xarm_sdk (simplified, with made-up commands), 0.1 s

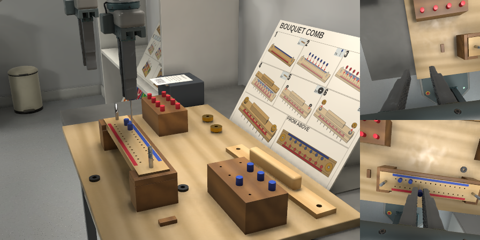R 491 -65 177, 0 0 -100, -2 -100 0, 11. L 461 205 184, 0 0 -100, -2 -100 0, 42. Camera 273 -921 441, 33 88 -35, 93 -37 -3
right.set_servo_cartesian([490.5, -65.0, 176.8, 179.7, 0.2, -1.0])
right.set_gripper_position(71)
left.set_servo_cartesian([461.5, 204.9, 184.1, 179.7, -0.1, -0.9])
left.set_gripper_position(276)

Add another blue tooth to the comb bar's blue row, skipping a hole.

right.set_servo_cartesian([491.5, -67.4, 163.5, 179.7, 0.0, -1.0])
right.set_gripper_position(0)
left.set_servo_cartesian([461.5, 205.0, 184.2, 179.8, -0.1, -1.0])
